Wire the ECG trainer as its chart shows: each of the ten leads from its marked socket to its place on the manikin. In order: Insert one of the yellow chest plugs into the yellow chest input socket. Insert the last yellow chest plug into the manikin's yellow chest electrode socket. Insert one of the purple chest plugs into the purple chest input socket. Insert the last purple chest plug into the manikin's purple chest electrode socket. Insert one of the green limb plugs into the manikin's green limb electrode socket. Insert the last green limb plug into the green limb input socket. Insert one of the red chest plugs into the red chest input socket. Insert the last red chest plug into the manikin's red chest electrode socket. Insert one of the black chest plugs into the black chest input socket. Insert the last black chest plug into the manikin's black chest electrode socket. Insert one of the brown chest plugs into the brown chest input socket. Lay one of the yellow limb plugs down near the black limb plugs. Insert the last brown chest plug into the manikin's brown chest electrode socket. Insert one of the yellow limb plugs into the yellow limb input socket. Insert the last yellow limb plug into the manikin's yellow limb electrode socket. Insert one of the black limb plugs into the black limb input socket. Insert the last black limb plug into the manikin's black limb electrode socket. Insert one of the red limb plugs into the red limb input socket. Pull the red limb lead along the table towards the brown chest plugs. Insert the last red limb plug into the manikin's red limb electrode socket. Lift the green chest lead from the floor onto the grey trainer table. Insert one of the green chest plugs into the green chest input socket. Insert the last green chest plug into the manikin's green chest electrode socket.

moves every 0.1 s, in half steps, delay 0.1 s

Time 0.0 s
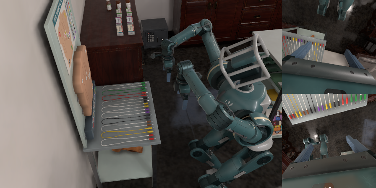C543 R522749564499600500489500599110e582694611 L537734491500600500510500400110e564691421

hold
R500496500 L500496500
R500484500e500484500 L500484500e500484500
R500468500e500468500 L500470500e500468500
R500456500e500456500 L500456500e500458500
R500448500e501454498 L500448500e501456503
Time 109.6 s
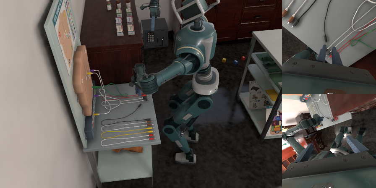C543 R503711644490580441502560580110e567668723 L479792564498600500426498567019e501713493

L531508397498422468500e583514441
L527508400493424470500
L526508403488424470500
L523508404484424470500
L521508403481422471500
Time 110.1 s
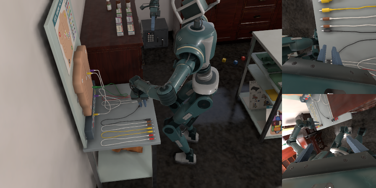C543 R503711644490580441502559580110e567667723 L487794535527596504404527495019e520716481

L519510404477424471500
L517512408472426471521
L514514409469424469500
L512516412464424469500
L511518416460426469500
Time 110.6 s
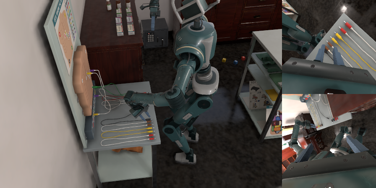C543 R503711644490580441502559580110e567667723 L491797513547588506435539434036e526717479

L509522424457430470500
L505528431454434471500
L504534437452436471500
L501540453458446477500
L502544470467460481500
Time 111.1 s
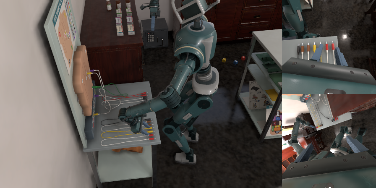C543 R503711644490580441502559580110e567667723 L493804495565575507497512401040e516719483

L501538485480478490500
L500528496
L498514499
hold
L500500500500500500500
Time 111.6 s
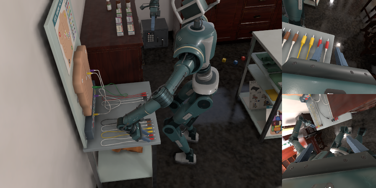C543 R503711644490580441502559580110e567667723 L493812492569572508512500401040e511722486

L500500500
hold
L502500501500502500479
L508502506500504500500
L516506512500504500500
L516506512500504500500
L513508506500504500500
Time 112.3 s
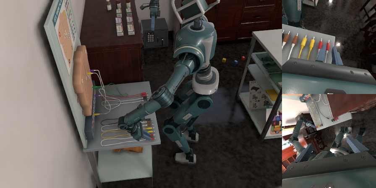C543 R503711644490580441502559580110e567667723 L495812494569572506509500400019e512722485

L508512502
L511518501
L506520501
L503518499
L500512500
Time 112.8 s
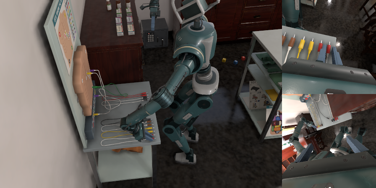C543 R503711644490580441502559580110e567667723 L497817494570572506508500400019e511723486

hold
hold
hold
L500506500499500502481
hold
hold
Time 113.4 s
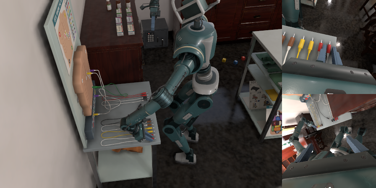C543 R503711644490580441502560580110e567667723 L497817494569572506508500400012e511723486

hold
L499494497
L495474497500500500500
L482444500504506504500
L466418505514516512500
